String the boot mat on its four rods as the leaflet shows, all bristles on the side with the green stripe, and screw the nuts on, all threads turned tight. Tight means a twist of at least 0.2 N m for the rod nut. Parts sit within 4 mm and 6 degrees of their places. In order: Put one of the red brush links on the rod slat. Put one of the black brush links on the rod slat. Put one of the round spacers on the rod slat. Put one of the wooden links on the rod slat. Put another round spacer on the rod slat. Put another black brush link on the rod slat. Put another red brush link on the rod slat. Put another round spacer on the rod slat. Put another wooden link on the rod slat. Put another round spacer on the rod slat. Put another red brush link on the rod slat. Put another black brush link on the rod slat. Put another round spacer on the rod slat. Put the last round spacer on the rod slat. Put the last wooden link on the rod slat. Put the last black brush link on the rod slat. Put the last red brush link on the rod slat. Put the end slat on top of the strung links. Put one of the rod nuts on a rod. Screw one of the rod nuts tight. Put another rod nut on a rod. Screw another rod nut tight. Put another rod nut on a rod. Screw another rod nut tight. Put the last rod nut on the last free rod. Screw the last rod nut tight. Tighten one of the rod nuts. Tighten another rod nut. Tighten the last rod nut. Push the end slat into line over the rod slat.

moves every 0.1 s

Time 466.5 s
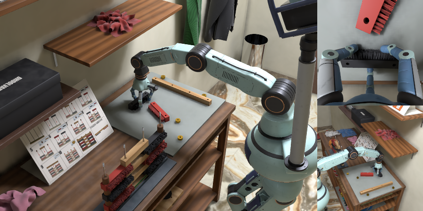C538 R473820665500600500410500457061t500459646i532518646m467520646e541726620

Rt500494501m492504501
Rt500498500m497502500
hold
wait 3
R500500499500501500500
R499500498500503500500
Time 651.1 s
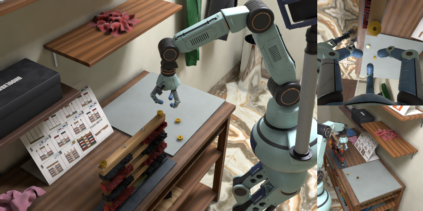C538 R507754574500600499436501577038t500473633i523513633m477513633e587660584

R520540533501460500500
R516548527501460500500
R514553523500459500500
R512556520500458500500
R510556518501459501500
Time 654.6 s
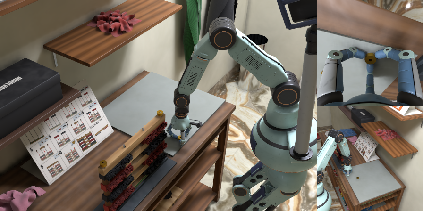C538 R521824595500600500424500435024t500480633i518511633m483510633e558683592

Rt500503500i496497500m505497500
Rt500500499i498499499m501499499
Rt500502498i496498497m504497497
Rt500504496i493496494m507496494
Rt500505497i492496495
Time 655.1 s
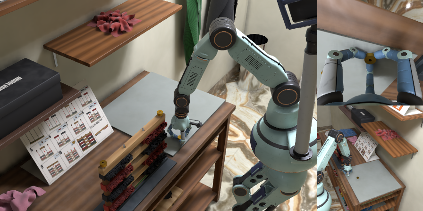C538 R521824595500600500424500435021t500481632i516509632m485508633e558683592

hold
Ri493497496
hold
hold
R500493500
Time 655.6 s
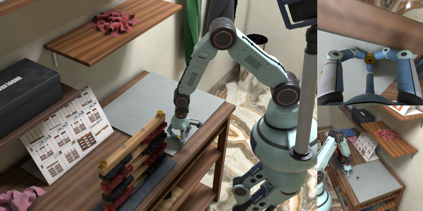C538 R521824595500600500424500435020t500481632i516509632m485508632e558683592

R500484499500498500500
R501470497500493500500
R502457494500486500500
R503449490500478499500
R503445487500471499500
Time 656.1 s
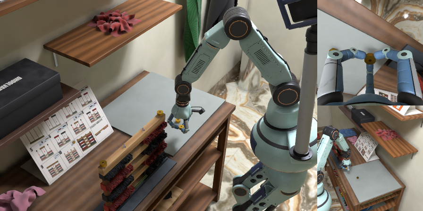C538 R522803591500600500443500418020t500481632i516509632m485508632e571671590

R502443484500467500500
R501443481500464500500
R500444478500464500500
R499445477500465500500
R497446475500465499500
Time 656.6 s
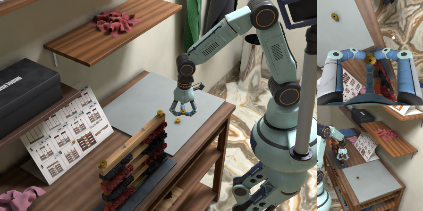C538 R522771580499600500507500400020t500481632i516509632m485508632e591658586

R495448473500465499500
R491451471500464500500
R486453468500464500500
R480459465500465500500
R474467463500465500500
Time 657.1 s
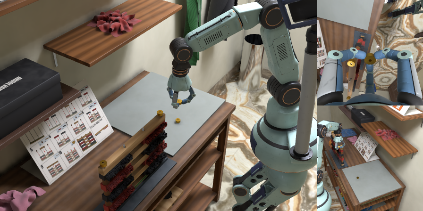C538 R516748565499600501563501422020t500481632i516509632m485508632e596656583

R466477461499464500500i494496497
R460487461499464499500
R455498463500465500500
R453506466500466501500
R455510470499467501500
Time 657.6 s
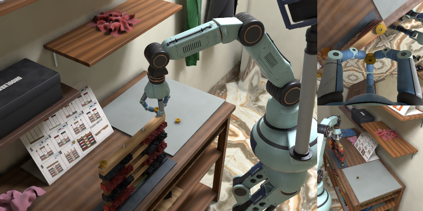C538 R492742542500600501599500485020t500481632i516509632m485508632e576668572

R459512475499471501500
R471510484499480501500
R483507491500488501500
R492503496500494501500
hold
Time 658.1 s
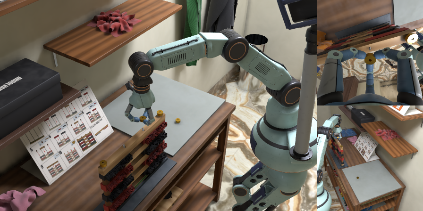C538 R481746536500600500599500513020t500481632i516509632m485508632e562681566

hold
hold
hold
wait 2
R500504500
R499509500
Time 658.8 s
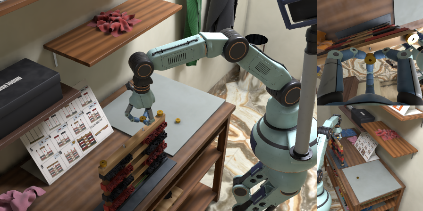C538 R481747536500600500599500513020t500481632i516509632m485508632e563681566

R499513500
R499515499
R500512499
R500507500
R500502500499501500500
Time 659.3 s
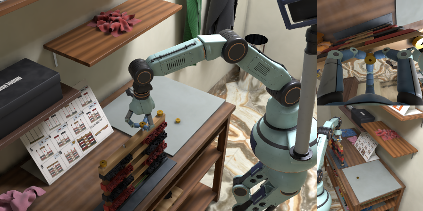C538 R480753536500600500599500513020t500481632i516509632m485508632e562682566

hold
R500500501500500500500
Ri493496496m506497497
R500500500
R500501500
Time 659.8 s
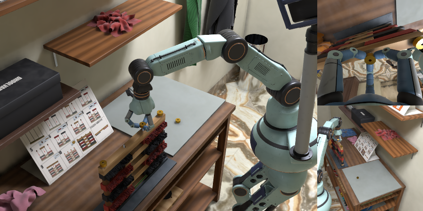C538 R480754536500600500599500513020t500481632i516509632m485508632e562682566

R500503500
R500504500
R500504500
R500504500
R500504500
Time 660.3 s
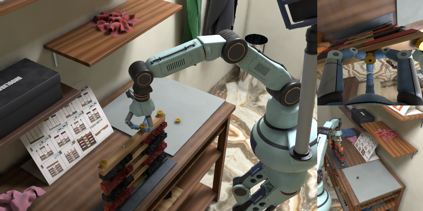C538 R480756536500600500599500513020t500481632i516509632m485508632e562682566

R500504500
R500504500
hold
R500499500
hold
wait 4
